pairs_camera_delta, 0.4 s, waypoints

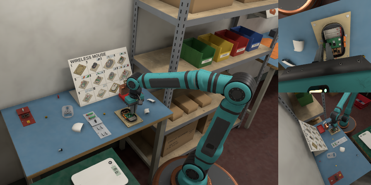R -35 116 1534, -8 80 59, -82 29 -50, 9. Camera 1829, 8 -81 -58

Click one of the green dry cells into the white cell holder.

position x=-39 y=-26 z=-23 rotation rx=+0.0 ry=-0.3 rz=+0.4 grip=+1
